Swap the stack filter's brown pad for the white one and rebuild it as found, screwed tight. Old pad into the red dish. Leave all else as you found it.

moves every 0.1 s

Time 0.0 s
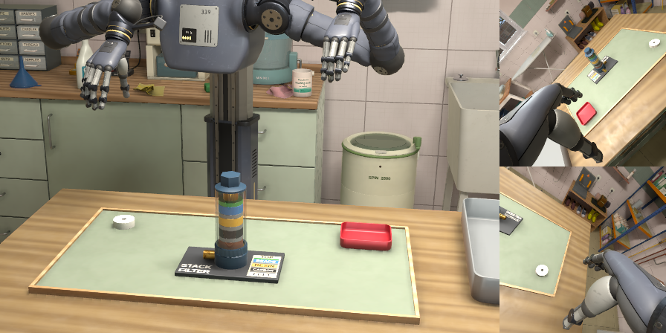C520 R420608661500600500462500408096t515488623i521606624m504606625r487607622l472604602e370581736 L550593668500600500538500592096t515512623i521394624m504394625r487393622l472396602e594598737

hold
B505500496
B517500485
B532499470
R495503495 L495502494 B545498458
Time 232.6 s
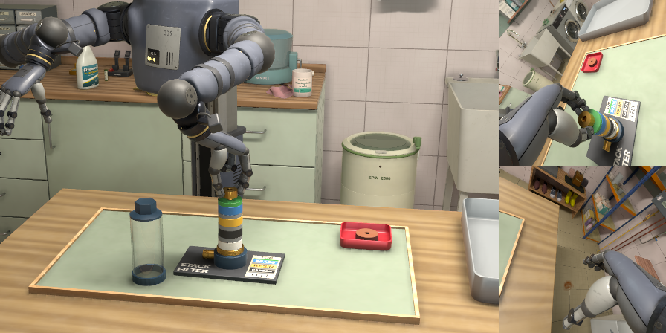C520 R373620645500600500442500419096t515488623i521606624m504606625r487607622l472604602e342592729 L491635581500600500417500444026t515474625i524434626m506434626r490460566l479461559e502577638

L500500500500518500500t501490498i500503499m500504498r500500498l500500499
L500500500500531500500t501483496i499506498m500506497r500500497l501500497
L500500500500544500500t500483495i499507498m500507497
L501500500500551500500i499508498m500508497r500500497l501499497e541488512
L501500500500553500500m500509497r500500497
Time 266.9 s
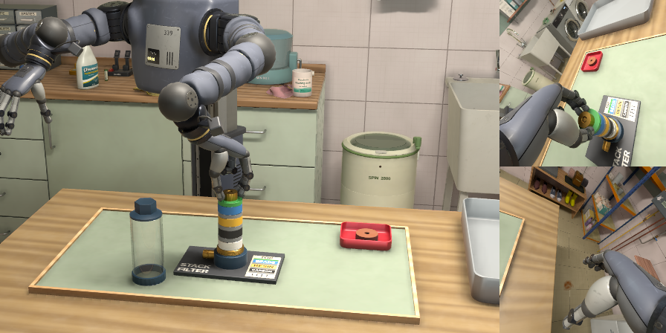C520 R373620645500600500442500419096t515488623i521606624m504606625r487607622l472604602e342592729 L491636581500600500418500443027t515475625i524433625m506434625r490460566l479461560e503578638

Li500505500m500505500
L500500500500501500500i500505500m500500499
L500500500500510500500t500495499i500501499m500502499
L499500499500526500500t500488498i499503498m500504498r500499498l500499498
L500500499500541500500t501485497i499506498m500507498r500500497l501500497e531487506
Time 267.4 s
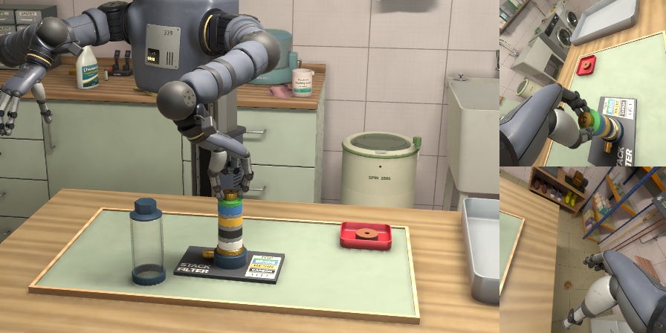C520 R373620645500600500442500418096t515488623i521606624m504606625r487607622l472604602e342592729 L491636581500600500409500459024t516474624i524435625m506435625r490460565l478461559e507577639

L500500500500550500500i499507498r500500497l501499497
L501500500500554500500i499508498m500509497r500500497l501499497
L501500500500555500500t499487497r500500497
L500500500500553500500t498486496m500507497r500500497l500500498e544497519
L499500500500547500500t497485496i499508498r500500497l500500498
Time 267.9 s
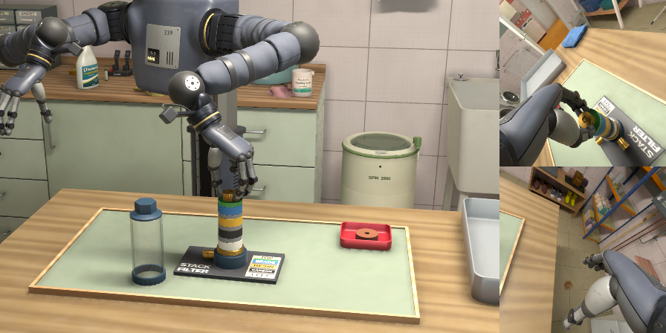C520 R373620645500600500442500418096t515488623i521606624m504606625r487607622l472604602e342592729 L491636581500600500414500551023t518474624i524436625m506437625r490460561l479460555e529573646

L499500500500534500500l500500498
L499500500500516500500t495485496r500499497l500499498
Lt494485496l500499498
hold
hold
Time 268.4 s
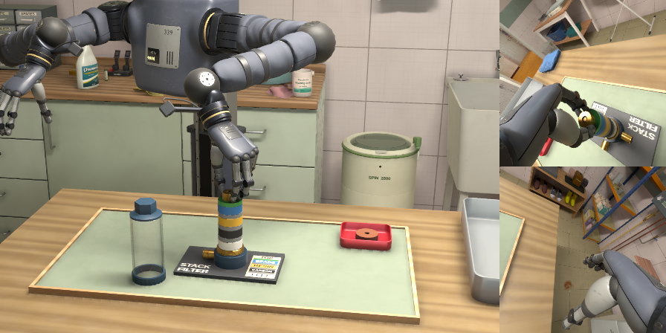C520 R373620645500600500442500419096t515488623i521606624m504606625r487607622l472604602e342592729 L491636581500600500433500575023t519474624i524436625m506436625r490459557l478459552e537573650

L500499501t497493498i499504499m500504499
Lt501500500i500501500m500501500l500500501
Lt501502500i500499500m500499500
L499499500500498500500t500503500i500497500m500497500
L499499500500484500500t500503500i500496500m500496500
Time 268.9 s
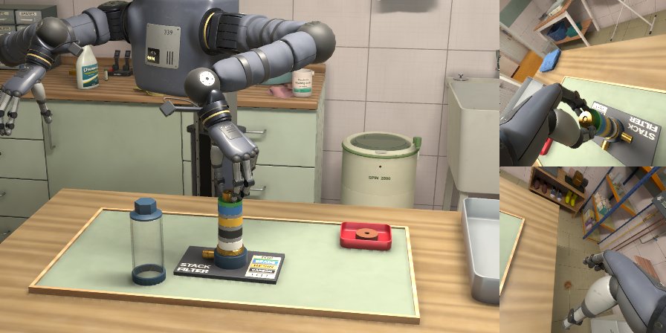C520 R373620645500600500442500419096t515488623i521606624m504606625r487607622l472604602e342591729 L491636581500600500432500574027t519476624i524434626m506435625r490459557l478459552e536573650

L499499500500469500500t499505500i500492500m500492500r500501502l500500501
L499500500500462500500t498503500i500494500m500493500r500502503l501501504e468497484
L500500500500463500500t496494500i500506500m500505500r500501509l501502507
L500500500500476499500t497494500i500506500m500505500
L500500501500490499500t498494500i500506500m500505500
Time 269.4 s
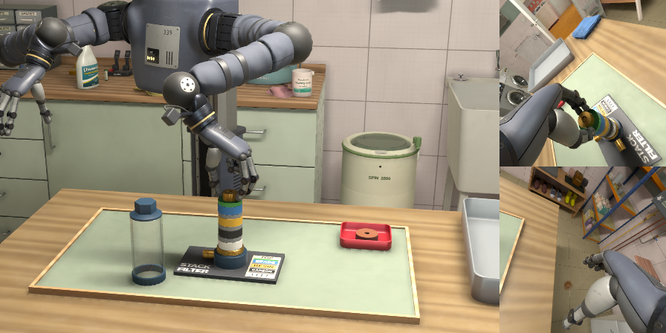C520 R373620645500600500442500419096t515488623i521606624m504606625r487607622l472604602e342591729 L491636581500600500403500526027t516475625i524433626m506433626r490461565l479461559e523573643

L501499501500498500500t499495500i500506500m500503500
Lt499500500i500506500m500501500
Lt500496499i499502499m500502499
Lt500488497i499504498m500504498r500499498l500500498
L500500501500501500500t501481495i498507497m499508497r500500497
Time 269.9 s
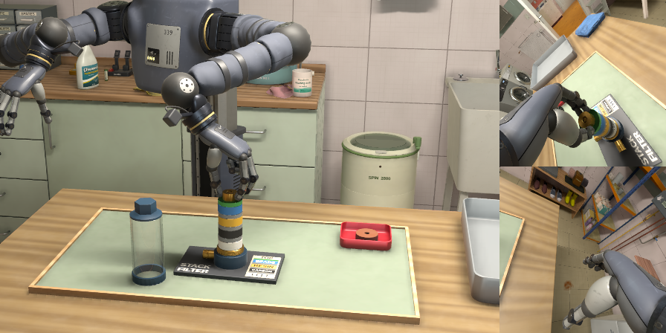C520 R373620645500600500442500419096t515488623i521606624m504606625r487607622l472604602e342591729 L491636581500600500403500524024t516474625i524436626m506434625r490460565l479461559e522573643

L500500501500504500500t501481494i499508497l501500497
L500499500500517500500t501481494i499510497m500509497r500500497
L501499500500531500500m500508497r500500497l501499498e526497512
L501499500500539500500t499482495r500500497l500500498
L500499500500538500500r500500497l500500498
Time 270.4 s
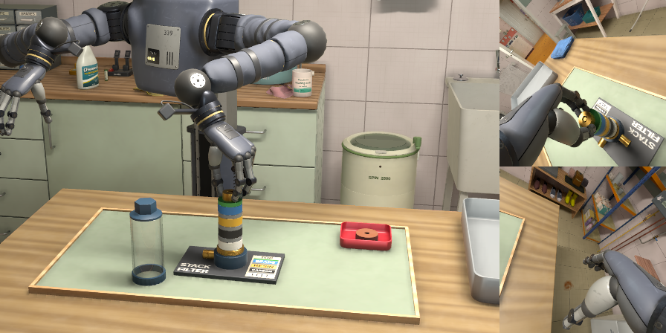C520 R373620645500600500442500418096t515488623i521606624m504606625r487607622l472604602e342592729 L491636581501600500424500565022t521473624i524435625m506437625r491460561l479460555e531573647

L500499500500524500500t494482495m500506498r500500497l500500498
hold
Lt492482494m501505498r499499498l500499498
hold
Lt494486496i499508498m501504498r500499499
Lt498495499i500503499m500501499r501500500l500501500
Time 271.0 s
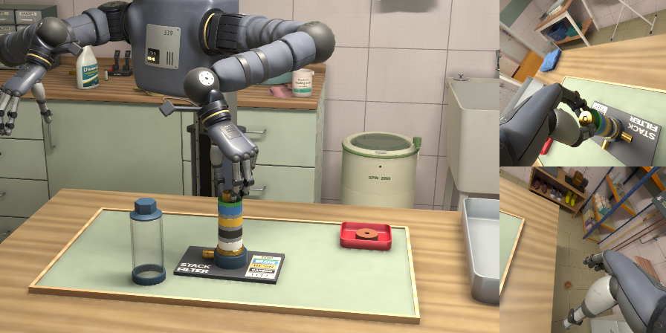C520 R373620645500600500442500419096t515488623i521606624m504606625r487607622l472604602e342592729 L491636581501600500433500574022t521473624i524435626m506437625r490459557l479459552e536573650

Lt500501500i500499500m499499500r501501501l500501501
Lt500502500i500498500m499498500r500501501
L500500500500498500500t499503500i500497500m500497500
L500500500500484500500t499504500i500496500m500496500
L500500501500469500500t496506500i500493500m501492500r500500502l500500503e474496486
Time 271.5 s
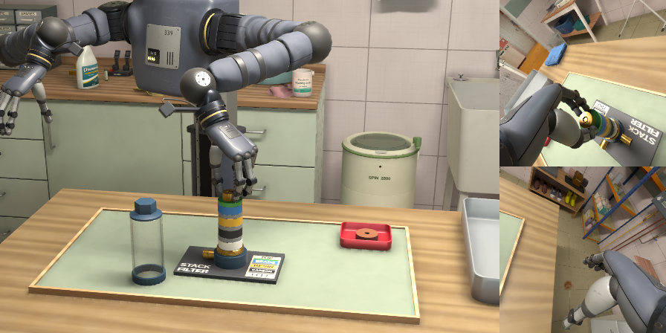C520 R373620645500600500442500419096t515488623i521606624m504606625r487607622l472604602e342592729 L491636581500600500422500563031t521477624i525431626m505433625r491460559l478460553e534573649

L499500500500462500500t495505500r499499505
L499500500500463500500t494494500i499506500m501504501r499500507l501501506
L499500501500476500500t496493500i499506500m501504501
L500500501i499506500m500505500r500500503
L501500501500499500500t500495500i500506500m500506500
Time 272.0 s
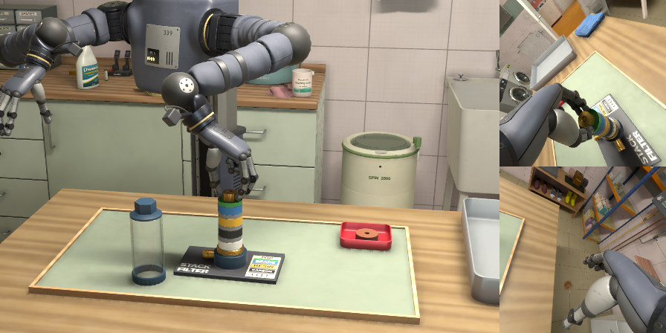C520 R373620645500600500442500418096t515488623i521606624m504606625r487607622l472604602e342592729 L491636581500600500403500524026t515474625i524433626m506433626r490460566l479461560e523573643

Lt500499500
Li500501500m500503500
L500500500t500491498i499504498m500502498r500500499l500499499
Lt501483495i499508497m500506496r500500497l500500498
L500500500500503500500t502477493i498511497m500509496l501500497
L500499500500518500500r500500497l501500497e514497506
L501499500500533500500t502479494i498511497r500500497
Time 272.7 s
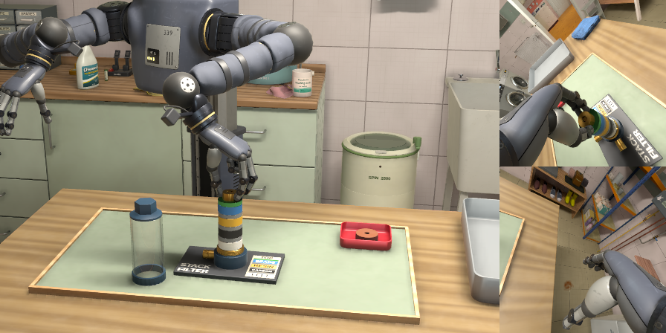C520 R373620645500600500442500419096t515488623i521606624m504606625r487607622l472604602e342592729 L491636581500600500406500535022t516473624i524435626m506436625r490460563l479461557e525573644

L501499500500540500500t500480494r500500497l501500497
L500500499500538500500t496479494r500500497l500500498
L499499499500525500500
Lt491479493m500505497r500499497l500499498
hold
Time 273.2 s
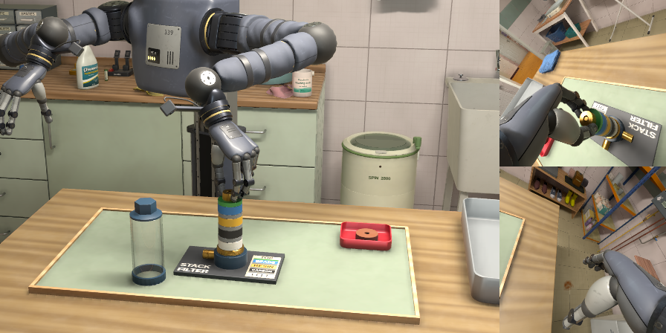C520 R373620645500600500442500419096t515488623i521606624m504606625r487607622l472604602e342592729 L491636581501600500435500576021t523473625i523435626m506438625r490460559l479461554e537574650

Lt489479493m500505498l500499498
L500500500500500500500
Lt488480493r500499499l500499499
hold
Lt486480493l500499499
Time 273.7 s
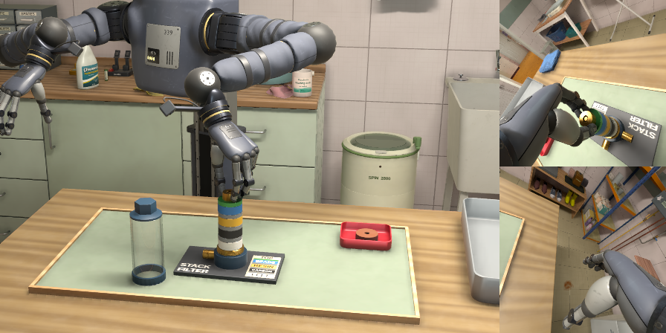C520 R373620645500600500442500419096t515488623i521606624m504606625r487607622l472604602e342592729 L491636581501600500434500575022t522473624i523435626m505438625r490459557l478459551e537574650

Lt490483495i500510497m501505498r499499499
Lt495493498i500504499m500502499r500499500
L499500499t501500500i500499500m500499500r500501500l500501501
Lt500502500i499498500m500498500r500501501
L499499500499502501500t500503500i499497500m500497500
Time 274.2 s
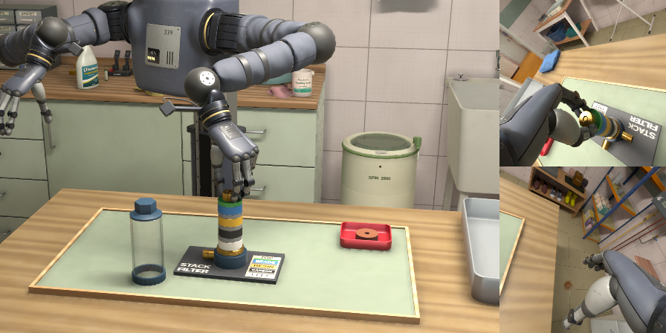C520 R373620645500600500442500419096t515488623i521606624m504606625r487607622l472604602e342592729 L491636581501600501434500575025t522474625i523433626m505436625r490459557l478459552e537574650

L499495500t499504500i500496500m500496500
L500490500500501500500t498502500i500497500m500496500r500500502l501500502
L497485499500504500500t496509500i500491500m500489500l500500503
L492482498500509500500t495510500i500489499m501487500r500501506l500501503
L487485497500514500500l501502503
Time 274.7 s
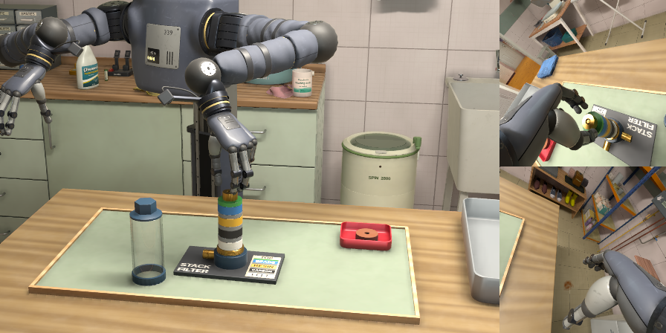C520 R373620645500600500442500419096t515488623i521606624m504606625r487607622l472604602e342592729 L489630581500600500440500580044t518483625i523424626m506424625r490459560l478460554e538573651

L485490496500517500500t497504500r500500503l501502503
L485494495500518500500i501499500r500500502
L484495494500518500500r500500502l500500502
L484495495500518500500r500500502
L484495495500518500500r500500502
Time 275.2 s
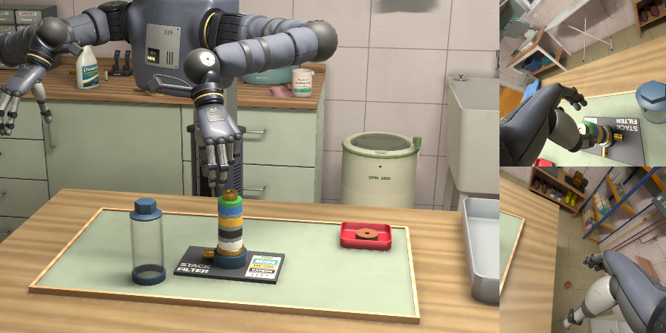C520 R373620645500600500442500419096t515488623i521606624m504606625r487607622l472604602e342592729 L481626578500600500469500595053t516487625i524419625m506419625r490460565l479462558e538573651

L484496495500518500500l500499501
L484497495500518500500e499496500
L484498495500518500500
L484498495500518501500
L483499495500518501500
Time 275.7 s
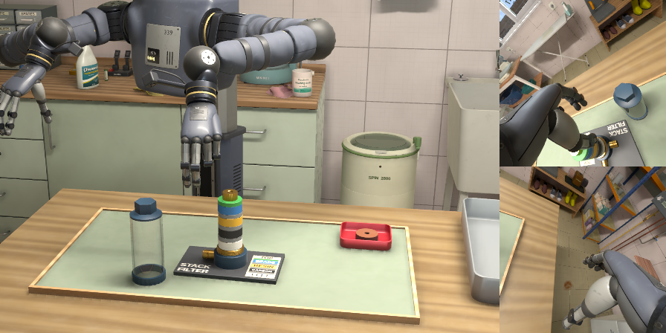C520 R373620645500600500442500419096t515488623i521606624m504606625r487607622l472604602e342592729 L472625575500600500503500600053t516487625i524420625m506419625r490460566l478461559e536572650

L484499495499518500500
L484501495499518500500
L484502495500518500500
L484502495500518501500
L484503495500518501500
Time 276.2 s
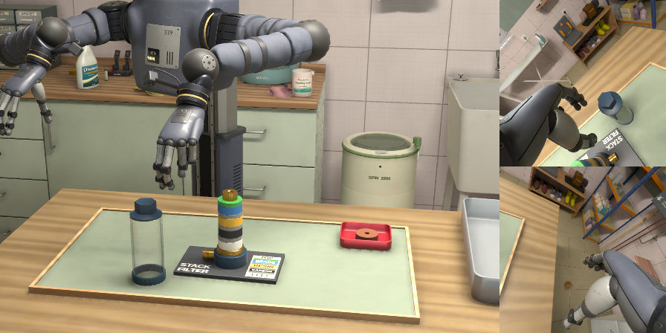C520 R373620645500600500442500419096t515488623i521606624m504606625r487607622l472604602e342592729 L463625572500600500536500593053t516487625i524420625m506419625r490460566l478461559e533572648

L484504495500518500500
L484504495500518500500
L484505495500518500500e487500494
L484505495500519500500
L486504495500517500500
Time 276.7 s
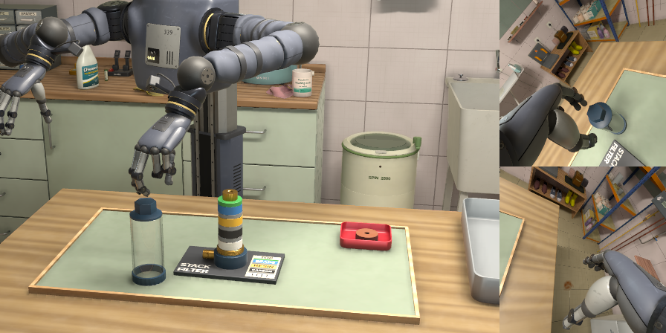C520 R373620645500600500442500419096t515488623i521606624m504606625r487607622l472604602e342591729 L455628569500600500565499576053t516487625i524420625m506419625r490460566l478461559e526573644

L488504496500514500500
L491503498499511500500
L494502499499507500500
L497501500500503500500
hold
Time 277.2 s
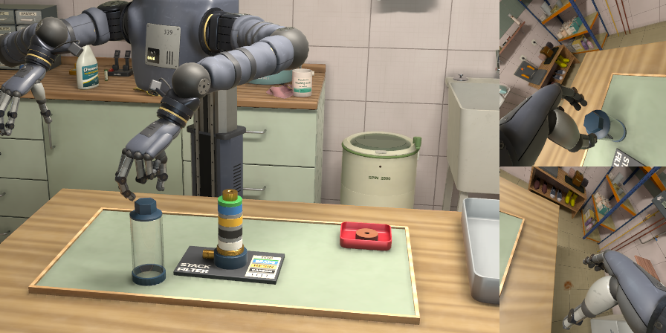C520 R373620645500600500442500419096t515488623i521606624m504606625r487607622l472604602e342591729 L450629568500600500577500563053t516487625i524420625m506419625r490460566l478461559e521575642

hold
L500502500500501500500
L500506500500503500500
L500513501500504500500
L500518502500503500500t499497500i500503500m500503500
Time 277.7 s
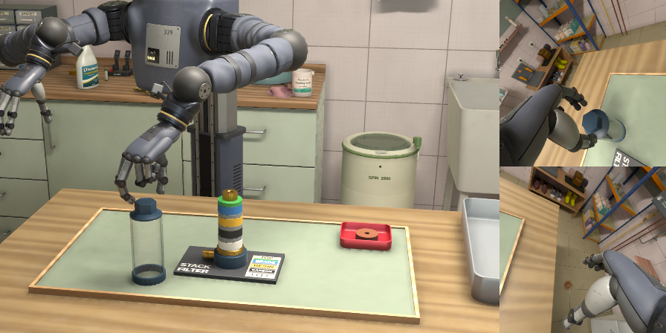C520 R373620645500600500442500419096t515488623i521606624m504606625r487607622l472604602e342591729 L450632568500600500580500561053t516487625i524420625m506419625r490460566l478461559e521577642

L500516501500502500500t500494499r500500499
L500510500t500497500i500503500r500499500
L499505500t500496500i500505500m500505500
L499501501500499500500t500496500i500505500
Li500505500m500505500
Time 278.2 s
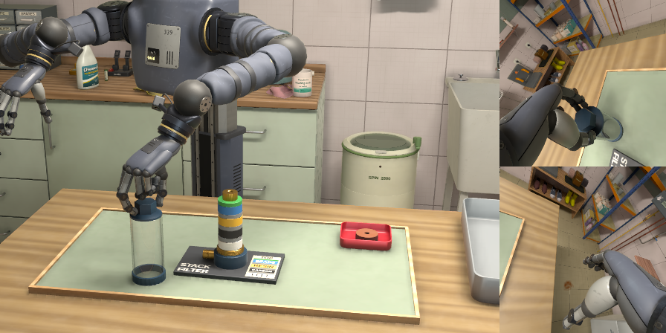C520 R373620645500600500442500419096t515488623i521606624m504606625r487607622l472604602e342591729 L450637568500600500580499560041t515481625i524426625m506425625r490459566l478461559e520579642

L500499500t500496500i500505500m500505500r500501500
Lt500496500i500505500m500505500
L500500500500501500500t500496500i500505500m500505500
Li499501500m500501500
Lt500489498i499504499m500504499r500499498l501500499
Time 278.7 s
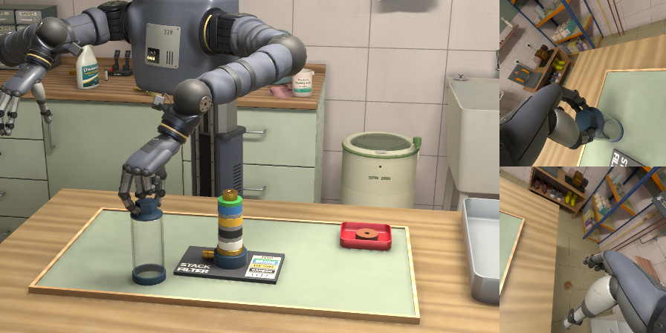C520 R373620645500600500442500419096t515488623i521606624m504606625r487607622l472604602e342591729 L450637568500600500581500559033t515479625i524431626m506430626r490460566l478461559e520579642

Lt501481495i499508498m500507497r500500497l501500497
Lt502479494i499510497m499509496
L500499500t502478494i499512497m499511496r500500497
L500494500r500500497l500500498
L500487500l500500498
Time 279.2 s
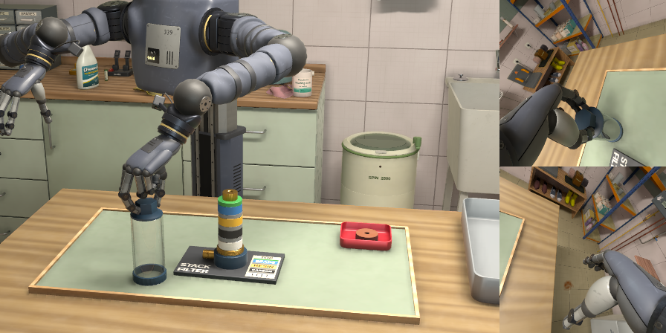C520 R373620645500600500442500419096t515488623i521606624m504606625r487607622l472604602e342591729 L450637568500600500581499559031t515476624i524431625m506431625r490460562l479461556e520579642

L501479501499496501500r500500497l500499498
L503474502500492500500e506484503
L506471502500488500500r500500497l500499498
L506471502500484500500
L507471503500482500500
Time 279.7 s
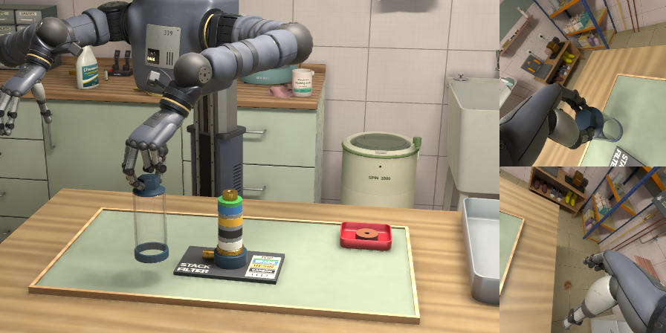C520 R373620645500600500442500419096t515488623i521606624m504606625r487607622l472604602e342592729 L452624569500600500569500572031t515476624i524431625m506431625r491460558l479459553e524572644

L507471503500481500500r499499499l500499498
L508471503500481500500
L507471503500481500500
L507470503500481500500r500499499
L507471503500481500500
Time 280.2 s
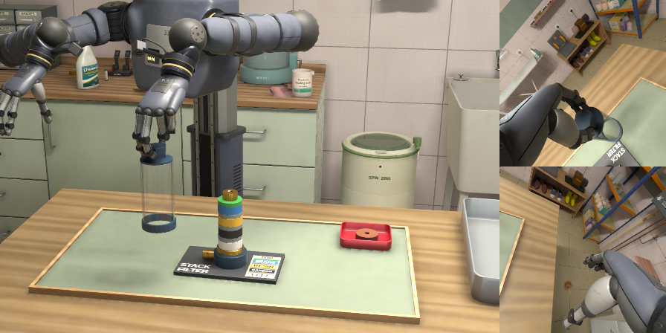C520 R373620645500600500442500419096t515488623i521606624m504606625r487607622l472604602e342592729 L456608570500600500540501592031t515476624i524431625m506431625r490459557l478458551e527566646

L508473503500481499500e498486502
L510475503501481499500r500498499e497485502
L512478504501481500500e499488503
L515482505500481500500e501492503
L517486506500481500500e503494503
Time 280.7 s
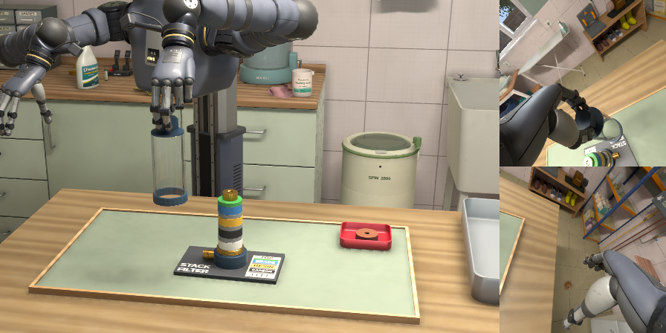C520 R373620645500600500442500419096t515488623i521606624m504606625r487607622l472604602e342592729 L462596572500600500505500600031t515476624i524431625m506431625r490457556l478458551e527560647

L520489507500481500500e505496503
L523493507500482499500e507497504
L524495508500482499500e507498504
L526498509501481500500e509500505
L527500509500481500500
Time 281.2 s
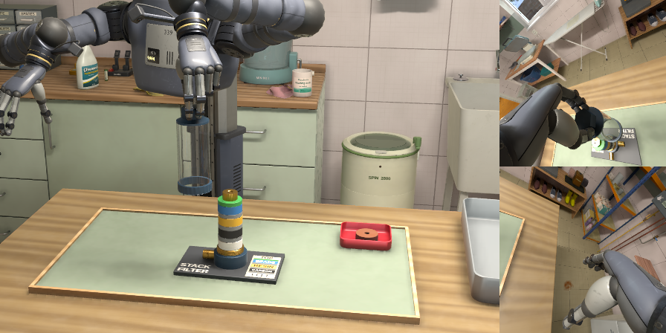C520 R373620645500600500442500419096t515488623i521606624m504606625r487607622l472604602e342592729 L475593576500600500471500596031t515476624i524431625m506431625r490457556l478458551e531558650

L528502509500481500500
L528502509500482499500
L525501509501483499500
L521500508501485500500
L515500505500490500500
